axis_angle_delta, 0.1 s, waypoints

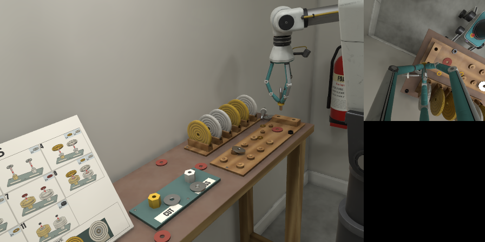R 476 -415 84, 0 0 -100, -3 100 0, 5, tips 0 -8 198, 8 4 199, -8 4 199. Base. Camera -158 565 515, 72 -57 -39, -65 -75 -10

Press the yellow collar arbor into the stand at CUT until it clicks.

position: -0.9 9.6 3.1; rotation: 0.01 0.00 1.00 20.4; gripper: 0.0; thumb: 0.0 1.1 -0.4; index: -1.5 -0.8 -0.7; middle: 1.5 -1.0 -0.7
